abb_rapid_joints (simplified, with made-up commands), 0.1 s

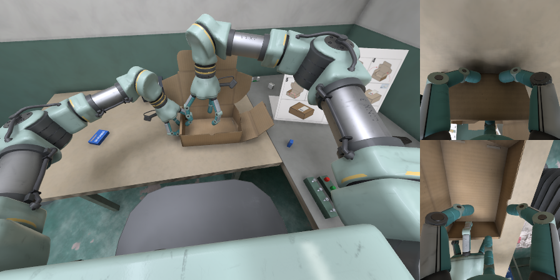R joints 99 16 -90 86 -114 116 57, 493 -34 116, -12 1 -99, -90 42 12, 76, tips 0 -41 144, 36 21 144, -50 24 147. L joints 78 31 -78 91 -116 90 64, 542 66 17, 2 -38 -92, 85 50 -19, 35, tips 0 26 133, 22 -13 133, -22 -12 133. Torso joints 253. Base. Head -6 52. Camera 101 -6 481, 61 -7 -79, -11 -99 0
T_ROB_R: MoveAbsJ [98.9,16.3,-89.8,86.4,-113.7,116.1,56.9], v10, fine, tool0;
T_ROB_R: g_MoveTo 76.2;
T_ROB_R: Set_thumb [0.0,-40.7,144.3];
T_ROB_R: Set_index [36.3,20.7,144.4];
T_ROB_R: Set_middle [-50.2,24.5,147.2];
T_ROB_L: MoveAbsJ [78.2,30.6,-78.4,91.3,-116.4,90.1,64.2], v10, fine, tool0;
T_ROB_L: g_MoveTo 35.1;
T_ROB_L: Set_thumb [0.0,25.7,133.3];
T_ROB_L: Set_index [22.3,-13.4,133.1];
T_ROB_L: Set_middle [-21.5,-12.5,132.9];
Set_torso [253.0];
Set_base [0.0,0.0,0.0];
Set_head [-6.0,51.9];

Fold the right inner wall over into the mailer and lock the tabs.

T_ROB_R: MoveAbsJ [97.4,28.3,-85.0,91.8,-111.4,113.4,53.1], v500, fine, tool0;
T_ROB_R: g_MoveTo 69.9;
T_ROB_R: Set_thumb [0.0,-41.6,144.7];
T_ROB_R: Set_index [37.7,21.2,145.7];
T_ROB_R: Set_middle [-38.5,22.0,145.7];
T_ROB_L: MoveAbsJ [83.8,26.3,-85.5,91.1,-121.9,96.7,67.2], v300, fine, tool0;
T_ROB_L: g_MoveTo 36.9;
T_ROB_L: Set_thumb [0.0,26.2,133.2];
T_ROB_L: Set_index [23.2,-14.0,133.0];
T_ROB_L: Set_middle [-22.5,-13.0,132.9];
Set_base [-0.1,-0.1,0.0];
